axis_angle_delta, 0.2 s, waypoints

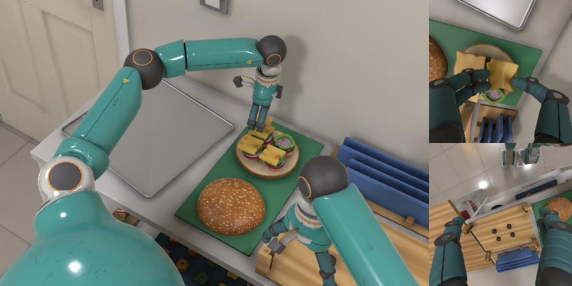R 323 -184 283, 0 0 -100, 0 100 0, 126, tips 0 -75 146, 12 74 147, -12 74 147. L 639 240 98, -1 0 -100, 86 50 -1, 31, tips 0 25 130, 12 -24 131, -12 -23 131. Base. Camera -149 -472 1168, 44 50 -74, 78 -63 4

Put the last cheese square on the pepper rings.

right position: 0.0 0.0 0.0; rotation: 0.88 0.37 -0.30 0.1
left position: 1.8 -6.6 -1.0; rotation: -0.03 -0.01 -1.00 9.1; gripper: 2.8; thumb: 0.0 -0.2 -0.1; index: 0.0 0.2 -0.1; middle: 0.0 0.2 -0.1
